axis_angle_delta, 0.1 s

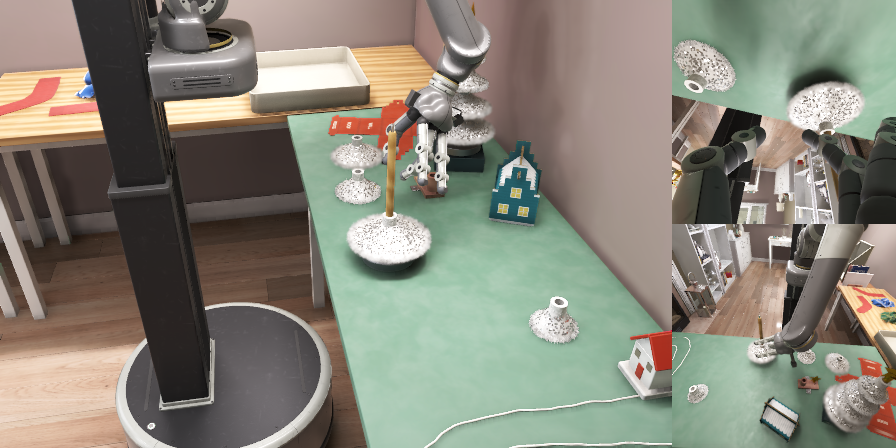R 450 -100 162, -51 -16 -84, 30 -95 -1, 48, tips 0 -37 176, 30 122 159, 0 35 179, -30 123 158. Camera 147 -1252 793, 12 83 -55, 99 -15 -2

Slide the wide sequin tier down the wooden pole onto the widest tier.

position: -0.3 5.2 -0.1; rotation: 0.01 -0.13 0.99 6.8; gripper: 4.9; thumb: 0.0 -0.1 0.0; index: 0.0 0.3 -0.3; middle: 0.0 0.0 0.0; ring: 0.0 0.2 -0.1
